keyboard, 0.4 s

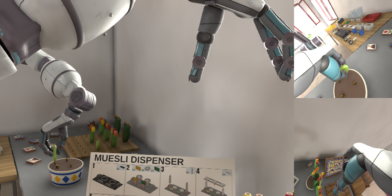R 153 69 550, 10 99 -3, 95 -10 -28, 119, tips 21 -14 152, 30 130 154, 6 130 155. L -378 501 1290, -2 100 2, 98 2 20, 8, tips 22 -44 153, 34 -72 154, 9 -73 154. Camera 629, 0 21 98, 100 -1 0

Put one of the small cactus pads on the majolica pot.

L> a2 f12 s1 x8
